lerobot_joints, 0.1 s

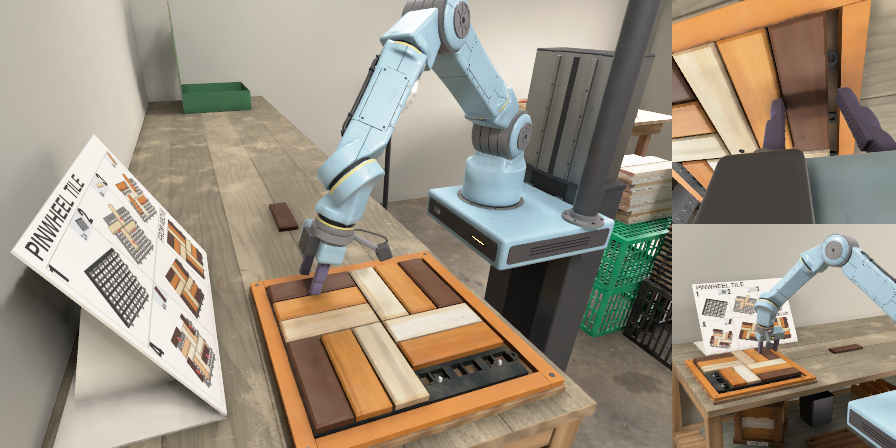R joints -24 48 9 87 -39 38 43, 624 291 910, 31 0 -95, 0 -100 0, 52. Torso joints 539. Base. Camera 777 847 1304, -29 -85 -44, -95 32 0
{"j1.pos": -24.2, "j2.pos": 48.0, "j3.pos": 9.2, "j4.pos": 87.3, "j5.pos": -39.0, "j6.pos": 37.7, "j7.pos": 42.7, "grip.pos": 73, "t1.pos": 538.6, "forward.pos": 0.0, "left.pos": 0.0, "turn_left.pos": 0.0}

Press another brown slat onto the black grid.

{"j1.pos": -24.1, "j2.pos": 47.8, "j3.pos": 9.3, "j4.pos": 87.2, "j5.pos": -39.0, "j6.pos": 38.0, "j7.pos": 42.5, "grip.pos": 84, "t1.pos": 538.6, "forward.pos": 0.0, "left.pos": 0.0, "turn_left.pos": 0.0}
